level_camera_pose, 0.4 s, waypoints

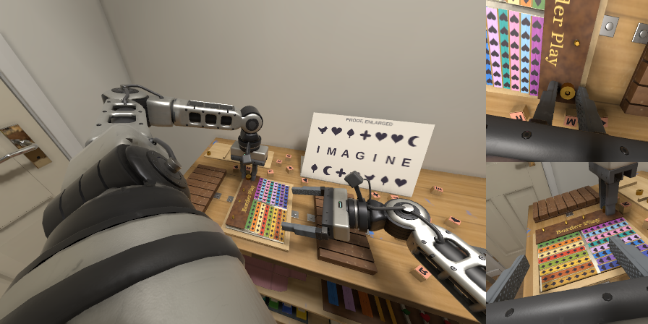R 127 348 258, -85 34 39, 42 0 91, 110. L 20 391 422, 0 100 0, -94 0 34, 26. Base. Head 57 38. Camera 434, 0 62 79, 100 0 0
R532587315415534539542500591110 L505598356500600500406500534026 B500500500 E500500

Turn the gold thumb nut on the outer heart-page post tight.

L505598356500600500415500448026
